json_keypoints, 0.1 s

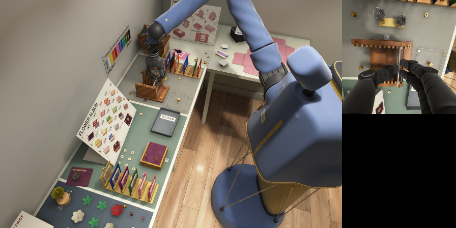R 678 -476 134, -5 2 -100, -94 33 6, 0, tips 0 -12 176, 15 10 178, -15 10 178. Base. Camera 626 655 1204, -2 -62 -78, -100 3 1
{"arm": {"points": [684.0, -478.2, 253.4, 687.0, -479.5, 133.1, 668.2, -472.8, 134.2], "thumb": [0.0, -11.5, 176.4], "index": [15.2, 9.6, 178.0], "middle": [-15.2, 9.9, 177.8]}, "base": [0.0, 0.0, 0.000]}

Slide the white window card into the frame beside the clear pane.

{"arm": {"points": [683.9, -478.2, 253.6, 688.2, -479.9, 133.2, 666.4, -472.2, 134.5], "thumb": [0.0, -13.4, 176.3], "index": [15.2, 13.2, 177.9], "middle": [-15.2, 13.4, 177.8]}, "base": [-0.1, 0.1, 0.000]}
